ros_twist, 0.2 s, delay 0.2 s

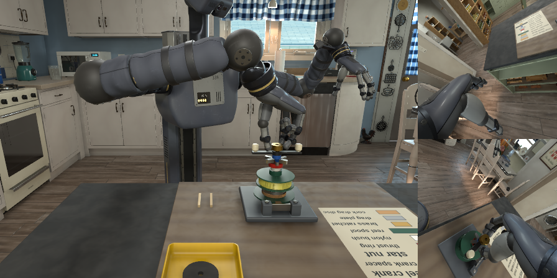R 551 -83 159, 0 0 -100, 10 100 -1, 28, tips 15 25 124, 24 68 125, 6 68 125, -10 40 66, -21 39 59. L 378 424 212, 0 0 -100, -100 0 0, 96, tips 15 12 123, 21 -106 124, 4 -106 125, -13 -107 122, -28 -104 102. Base. Camera 989 -514 344, -83 49 -28, 51 86 0

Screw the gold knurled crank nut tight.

right_twist: {linear: {x: -0.003, y: 0.002, z: 0.001}, angular: {x: 0.01, y: 0.00, z: 0.04}}
right_gripper: {position: 0.017}
right_thumb: {thumb_x: 0.001, thumb_y: -0.004, thumb_z: 0.000}
right_index: {index_x: 0.000, index_y: -0.009, index_z: 0.000}
right_middle: {middle_x: 0.000, middle_y: -0.015, middle_z: 0.000}
right_ring: {ring_x: 0.000, ring_y: 0.000, ring_z: 0.000}
right_little: {little_x: 0.000, little_y: 0.000, little_z: 0.000}
left_twist: {linear: {x: 0.000, y: 0.000, z: 0.000}, angular: {x: 0.00, y: 0.00, z: 0.00}}
left_gripper: {position: 0.096}
left_thumb: {thumb_x: 0.000, thumb_y: 0.000, thumb_z: 0.000}
left_index: {index_x: 0.000, index_y: 0.000, index_z: 0.000}
left_middle: {middle_x: 0.000, middle_y: 0.000, middle_z: 0.000}
left_ring: {ring_x: 0.000, ring_y: 0.000, ring_z: 0.000}
left_little: {little_x: 0.000, little_y: 0.000, little_z: 0.000}
cmd_vel: {linear: {x: 0.000, y: 0.000}, angular: {z: 0.00}}
